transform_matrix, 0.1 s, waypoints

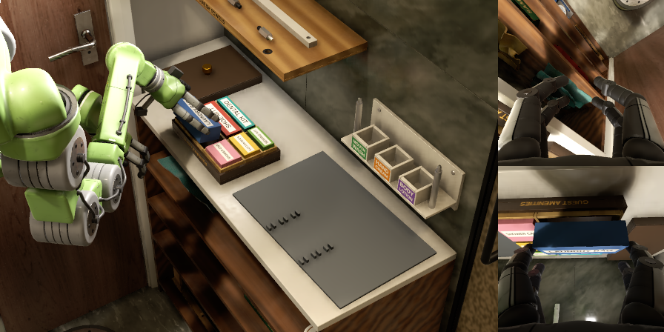R 519 181 910, 63 2 -77, -4 100 -1, 126, tips 18 -76 146, 18 75 146, -18 70 147, -18 -71 147. L 349 205 771, 37 1 -93, -70 66 -27, 37, tips 18 26 147, 18 -26 147, -18 -26 147, -18 26 147. Base. Camera -105 -1255 2152, 35 65 -68, 88 -48 -1
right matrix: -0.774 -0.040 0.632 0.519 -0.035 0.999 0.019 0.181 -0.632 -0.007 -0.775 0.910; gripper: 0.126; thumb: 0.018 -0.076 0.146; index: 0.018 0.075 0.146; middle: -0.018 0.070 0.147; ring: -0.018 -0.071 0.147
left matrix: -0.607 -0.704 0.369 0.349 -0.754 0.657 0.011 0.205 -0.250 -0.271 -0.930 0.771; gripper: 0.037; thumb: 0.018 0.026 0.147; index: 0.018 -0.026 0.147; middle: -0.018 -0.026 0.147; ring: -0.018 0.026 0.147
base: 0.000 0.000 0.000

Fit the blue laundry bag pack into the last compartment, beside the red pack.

right matrix: -0.774 -0.043 0.632 0.519 -0.040 0.999 0.018 0.179 -0.632 -0.011 -0.775 0.909; gripper: 0.119; thumb: 0.018 -0.072 0.147; index: 0.018 0.069 0.147; middle: -0.018 0.069 0.147; ring: -0.018 -0.071 0.148
left matrix: -0.607 -0.704 0.369 0.349 -0.754 0.657 0.013 0.205 -0.251 -0.270 -0.929 0.771; thumb: 0.018 0.027 0.147; index: 0.018 -0.027 0.147; middle: -0.018 -0.027 0.147; ring: -0.018 0.027 0.147
